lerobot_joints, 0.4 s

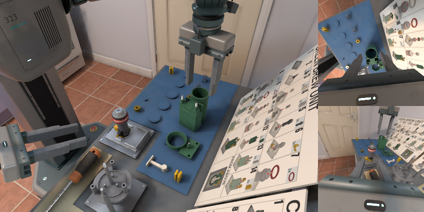R joints 72 87 -94 141 -59 11 -52, 434 -191 99, 39 86 -34, 91 -42 0, 46. L joints 100 23 -90 87 -81 95 -39, 652 94 135, 0 0 -100, 98 -21 0, 68. Torso joints 620. Camera 808 -386 538, -38 61 -70, 87 49 -4
{"right_j1.pos": 72.4, "right_j2.pos": 86.6, "right_j3.pos": -94.4, "right_j4.pos": 141.1, "right_j5.pos": -59.1, "right_j6.pos": 11.0, "right_j7.pos": -51.7, "right_grip.pos": 36, "left_j1.pos": 100.0, "left_j2.pos": 23.5, "left_j3.pos": -89.9, "left_j4.pos": 86.7, "left_j5.pos": -81.4, "left_j6.pos": 94.6, "left_j7.pos": -38.5, "left_grip.pos": 53, "t1.pos": 620.3}

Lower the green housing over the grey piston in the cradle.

{"right_j1.pos": 72.5, "right_j2.pos": 86.6, "right_j3.pos": -94.4, "right_j4.pos": 141.1, "right_j5.pos": -59.2, "right_j6.pos": 11.0, "right_j7.pos": -51.6, "right_grip.pos": 36, "left_j1.pos": 97.0, "left_j2.pos": 24.0, "left_j3.pos": -92.3, "left_j4.pos": 88.2, "left_j5.pos": -84.0, "left_j6.pos": 90.7, "left_j7.pos": -38.0, "left_grip.pos": 53, "t1.pos": 620.2}
